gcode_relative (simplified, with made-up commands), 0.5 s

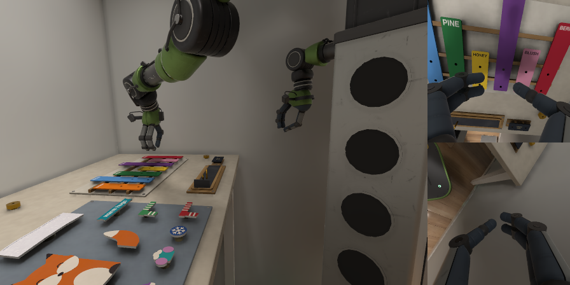R 278 -224 133, 53 0 -85, 85 0 53, 6, tips 0 -13 146, 12 11 147, -12 11 147. L 517 199 71, 0 0 -100, 72 -69 0, 43, tips 0 31 129, 12 -30 131, -12 -30 131. Base. Camera -231 466 218, 80 -57 -17, -58 -81 -3

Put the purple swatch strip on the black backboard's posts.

T1 G91 G1 X0.0 Y0.0 Z0.0 A0.0 B0.0 C0.0 S6.0
T2 G91 G1 X3.9 Y-10.0 Z-40.3 A0.1 B0.1 C-1.5 S43.2
